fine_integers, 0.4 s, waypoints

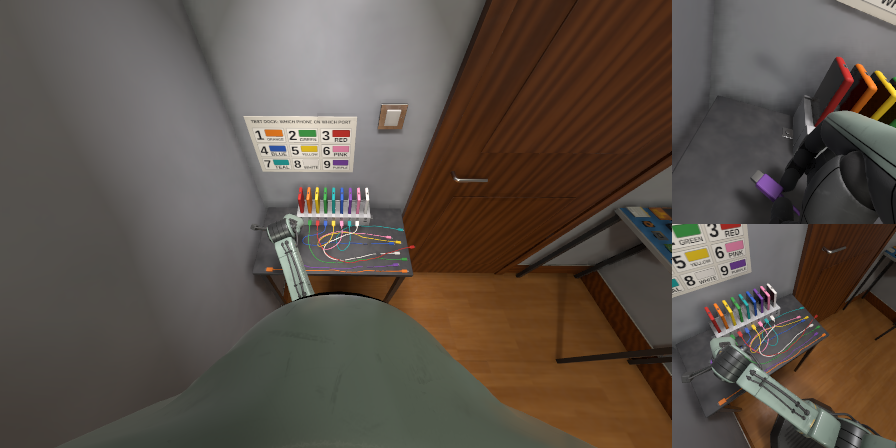R 605 221 837, 1 25 -97, 96 -27 -6, 1, tips 23 41 129, 25 69 131, 8 53 78, -13 51 69. Base. Camera 102 2 1644, 58 1 -82, 2 -100 0
60461,22101,83737,-23455,-17628,-2311,126,2255,4071,12936,2473,6893,13095,795,5322,7765,-1350,5093,6884,0,0,0

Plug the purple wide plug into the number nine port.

60514,20196,85959,-23448,-17636,-2305,0,2318,4490,12729,2544,6493,12901,795,5283,7949,-1353,5077,6990,10,0,-2
